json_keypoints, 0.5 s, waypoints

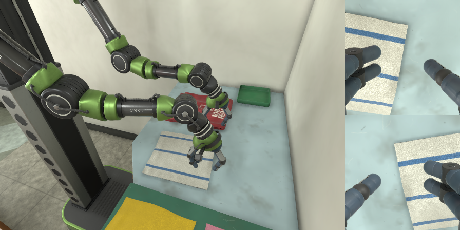R 685 -48 129, 0 0 -100, -100 2 0, 48, tips 0 -33 146, 12 32 146, -12 32 147. L 670 190 128, 1 1 -100, 98 18 1, 48, tips 0 33 145, 12 -32 146, -12 -32 147. Base. Camera 768 -481 676, -33 73 -60, 93 37 -6
{"right": {"points": [685.0, -48.1, 248.6, 718.8, -48.7, 128.5, 650.7, -47.6, 128.6], "thumb": [0.0, -33.4, 145.9], "index": [11.5, 31.6, 146.2], "middle": [-11.5, 31.8, 146.6]}, "left": {"points": [669.2, 189.2, 248.3, 703.3, 195.8, 128.5, 636.6, 183.9, 128.0], "thumb": [0.0, 33.0, 145.3], "index": [11.5, -32.0, 146.4], "middle": [-11.5, -31.8, 146.5]}, "base": [0.0, 0.0, 0.000]}

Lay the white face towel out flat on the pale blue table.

{"right": {"points": [689.8, -46.0, 162.9, 720.2, -46.6, 41.9, 651.8, -46.1, 44.1], "index": [11.5, 31.8, 146.2], "middle": [-11.5, 32.1, 146.6]}, "left": {"points": [673.9, 191.2, 163.3, 702.9, 194.8, 42.0, 635.5, 185.3, 44.8], "thumb": [0.0, 33.2, 145.3], "index": [11.5, -32.2, 146.3], "middle": [-11.5, -32.0, 146.5]}, "base": [0.0, 0.1, 0.000]}
